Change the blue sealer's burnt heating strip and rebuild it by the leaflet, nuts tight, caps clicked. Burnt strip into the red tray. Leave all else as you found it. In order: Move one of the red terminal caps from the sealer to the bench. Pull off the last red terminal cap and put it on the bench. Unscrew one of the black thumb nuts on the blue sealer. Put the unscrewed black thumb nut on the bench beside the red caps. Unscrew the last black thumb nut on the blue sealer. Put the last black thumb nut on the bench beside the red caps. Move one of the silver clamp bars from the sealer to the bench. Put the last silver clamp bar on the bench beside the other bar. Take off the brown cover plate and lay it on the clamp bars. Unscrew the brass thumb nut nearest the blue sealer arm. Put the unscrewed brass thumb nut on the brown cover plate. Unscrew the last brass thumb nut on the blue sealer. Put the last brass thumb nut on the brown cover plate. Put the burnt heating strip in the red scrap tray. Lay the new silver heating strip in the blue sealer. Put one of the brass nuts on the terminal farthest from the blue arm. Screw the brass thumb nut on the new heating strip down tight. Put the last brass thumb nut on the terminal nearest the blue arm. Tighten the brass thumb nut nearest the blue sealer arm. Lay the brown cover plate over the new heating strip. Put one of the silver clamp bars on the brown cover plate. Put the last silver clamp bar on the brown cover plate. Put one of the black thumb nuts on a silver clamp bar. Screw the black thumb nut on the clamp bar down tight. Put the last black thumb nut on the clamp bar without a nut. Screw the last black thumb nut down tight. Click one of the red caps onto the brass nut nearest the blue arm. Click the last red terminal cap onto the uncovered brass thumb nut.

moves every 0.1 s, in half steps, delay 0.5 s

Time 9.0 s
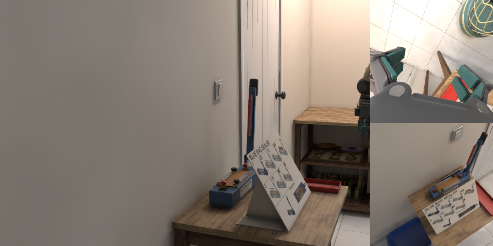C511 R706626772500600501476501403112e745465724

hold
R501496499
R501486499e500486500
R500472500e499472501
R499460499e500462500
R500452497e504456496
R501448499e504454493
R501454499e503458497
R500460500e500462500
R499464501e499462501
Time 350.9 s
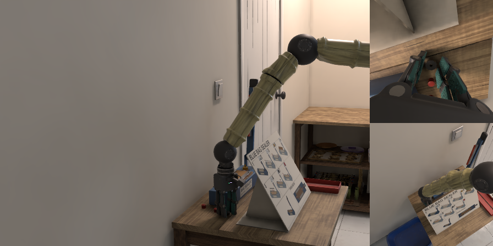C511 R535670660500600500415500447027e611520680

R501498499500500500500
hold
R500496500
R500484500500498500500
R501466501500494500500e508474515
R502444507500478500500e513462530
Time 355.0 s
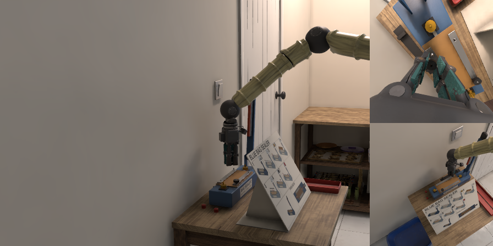C511 R546643737499600500523500403021e644512743

R504504504
R507506504
R510506504
R509502502
R510502501
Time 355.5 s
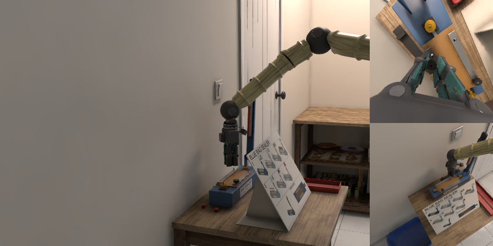C511 R546643737500600500523500403021e643514743

R508502499
R507502498
R505504497
R504508496
R502508494
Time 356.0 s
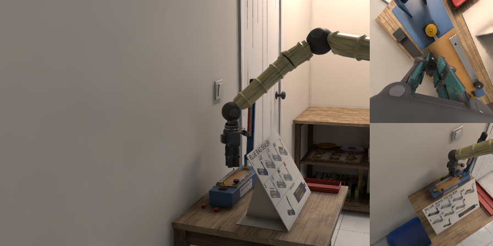C511 R547645739500600500523500403021e644515744

R504496496
hold
hold
hold
hold
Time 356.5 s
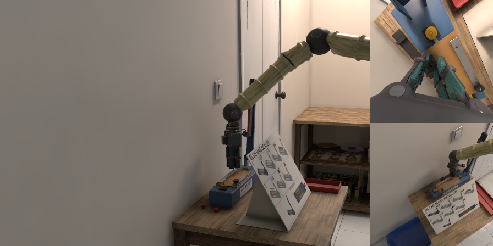C511 R548647739499600500523500403021e645514744

hold
R501502496499500499500
R501502493
R501502496
R503500500
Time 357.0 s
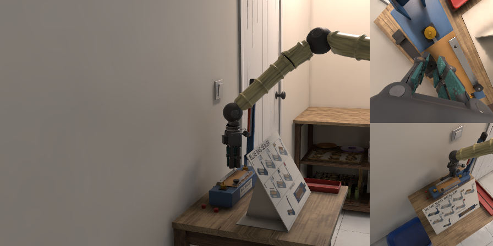C511 R549646739499600500523500403021e645514744

hold
R501500501
R500500503
R499498501
R497498497
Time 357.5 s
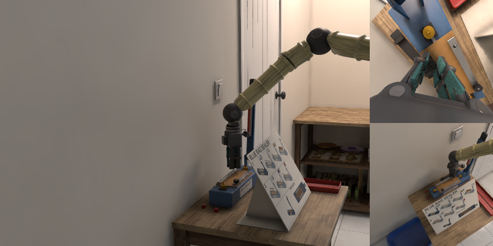C511 R549647738500600500523500403021e644515744

hold
R501498496
hold
hold
R503500500
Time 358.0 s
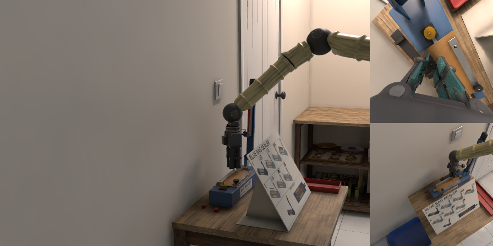C511 R549647739500600499523499403021e644515744

hold
hold
hold
hold
hold
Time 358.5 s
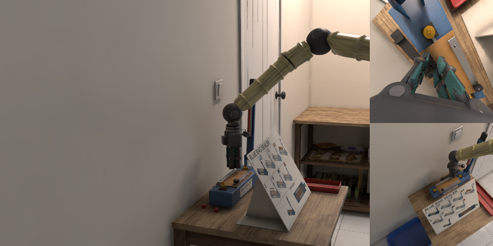C511 R549647738500600499523499403021e644515744

R501496496
R502494494
R502494494501500499500
hold
hold
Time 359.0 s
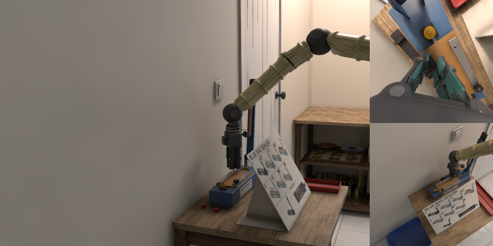C511 R549647739500600499523499403021e644515744

hold
R501502499
R501506499
R501508499
R501510499
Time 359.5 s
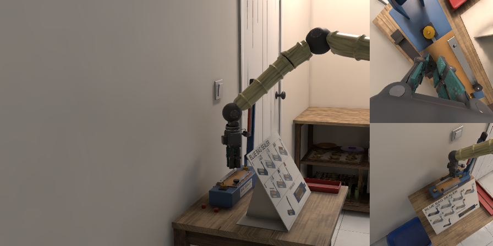C511 R549646738501600500523500403021e644514743

R501514499
R501500499
hold
hold
hold
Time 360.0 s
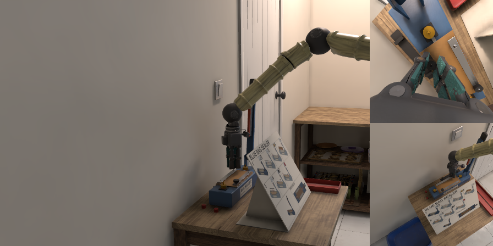C511 R549647738501600500523500403021e644514743

hold
hold
R501492496
R501486496
R501484496500500503500
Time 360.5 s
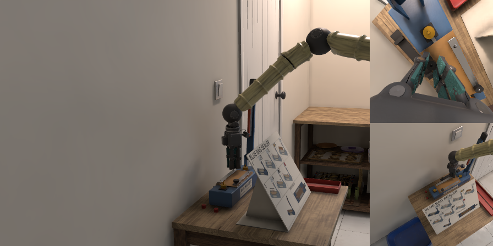C511 R549647738501600500523500403021e643515743

R503486497
hold
hold
hold
hold
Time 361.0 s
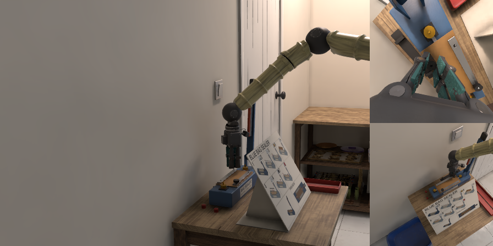C511 R548646738500600500523500403021e644514743

hold
hold
hold
hold
hold
hold
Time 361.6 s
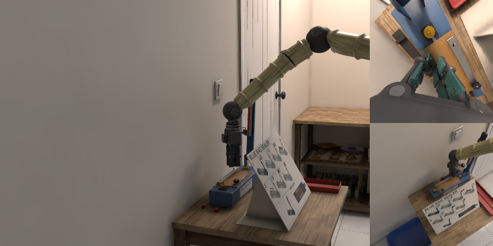C511 R549644738500600500523500403021e645512744

R501502501
hold
hold
hold
R501502501
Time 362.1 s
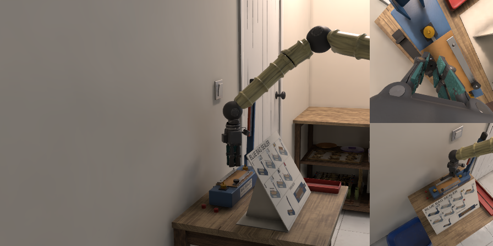C511 R549644738500600500523500403021e645512744

R501506501
R501508501
R501508501
R501508501
R501508499
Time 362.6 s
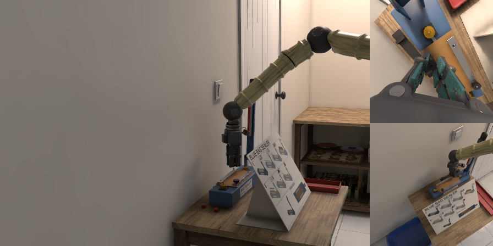C511 R549644738500600500523500403021e645513744

R501498499
hold
hold
hold
hold
